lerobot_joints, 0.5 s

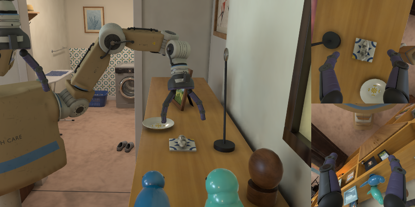R joints 163 -17 -135 44 2 112 139, 284 8 1623, 0 0 -100, 0 100 0, 126, tips 0 -74 146, 0 74 147. L joints 155 15 124 77 70 53 -110, 404 489 1468, 33 -20 -92, -50 -86 0, 123, tips 0 70 146, 0 -69 147. Torso joints 766. Camera 980 -194 1797, -69 66 -30, 69 72 1
{"right_j1.pos": 162.6, "right_j2.pos": -17.4, "right_j3.pos": -134.7, "right_j4.pos": 43.9, "right_j5.pos": 1.7, "right_j6.pos": 111.7, "right_j7.pos": 139.5, "right_grip.pos": 100, "right_thumb_x.pos": 0.0, "right_thumb_y.pos": -74.4, "right_thumb_z.pos": 146.1, "right_index_x.pos": 0.0, "right_index_y.pos": 73.6, "right_index_z.pos": 146.7, "left_j1.pos": 155.2, "left_j2.pos": 15.2, "left_j3.pos": 124.0, "left_j4.pos": 76.7, "left_j5.pos": 70.3, "left_j6.pos": 52.6, "left_j7.pos": -110.3, "left_grip.pos": 97, "left_thumb_x.pos": 0.0, "left_thumb_y.pos": 69.9, "left_thumb_z.pos": 146.2, "left_index_x.pos": 0.0, "left_index_y.pos": -69.3, "left_index_z.pos": 146.8, "t1.pos": 766.0}

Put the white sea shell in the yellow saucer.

{"right_j1.pos": 162.6, "right_j2.pos": -17.5, "right_j3.pos": -134.7, "right_j4.pos": 43.9, "right_j5.pos": 1.7, "right_j6.pos": 111.7, "right_j7.pos": 139.5, "right_grip.pos": 100, "right_thumb_x.pos": 0.0, "right_thumb_y.pos": -74.4, "right_thumb_z.pos": 146.1, "right_index_x.pos": 0.0, "right_index_y.pos": 73.6, "right_index_z.pos": 146.8, "left_j1.pos": 152.1, "left_j2.pos": 12.7, "left_j3.pos": 120.8, "left_j4.pos": 82.1, "left_j5.pos": 69.8, "left_j6.pos": 46.7, "left_j7.pos": -115.0, "left_grip.pos": 87, "left_thumb_x.pos": 0.0, "left_thumb_y.pos": 63.7, "left_thumb_z.pos": 146.3, "left_index_x.pos": 0.0, "left_index_y.pos": -61.2, "left_index_z.pos": 147.0, "t1.pos": 766.0}
